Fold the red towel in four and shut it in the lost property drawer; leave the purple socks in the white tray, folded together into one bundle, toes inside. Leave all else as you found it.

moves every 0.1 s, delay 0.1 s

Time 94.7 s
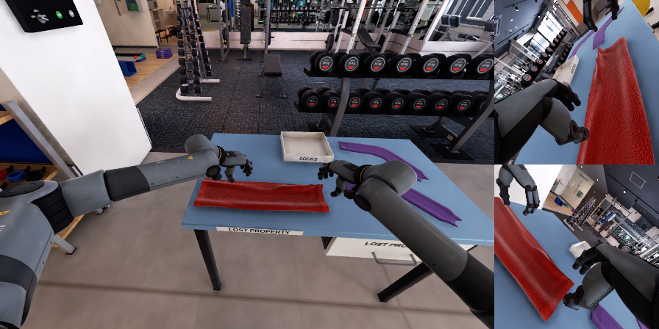C541 R568621360494598521470478593052t517513624i527581625m506581625r484581621e612594245 L492631381505599516412512454046t517484624i526422624m506422625r485422621e407570302

R501496486498494500500 L523502494498519503500
R500496486498493499500 L523502494498518503500
R500497486498493499500 L523502494498518504500
R500497486499494500500 L523502494498518504500
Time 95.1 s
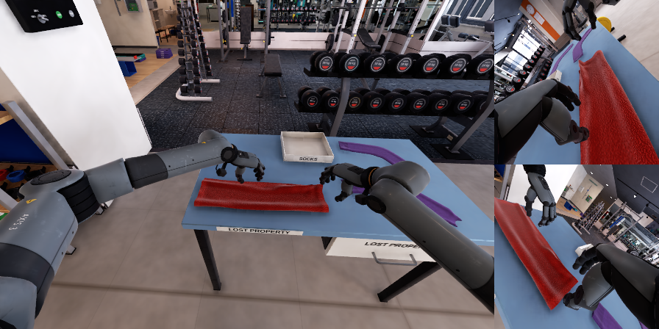C541 R568619353493598518461481590052t517513624i527581625m506581625r484581621e616590241 L502632378503599511402506479046t517484624i526422624m506422625r485422621e418570308

R500496486499494500500 L523502495498518504500
R500496487498494500500 L522502495498517503500
R500498492498496500500 L513501496499511502500
hold
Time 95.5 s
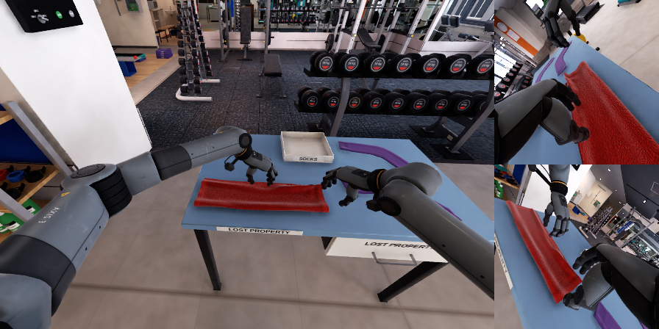C541 R568617348492598516453482586052t517513624i527581625m506581625r484581621e618587238 L511633376501600508400500505046t517484624i526422624m506422625r485422621e430571311

hold
R499499500
hold
hold
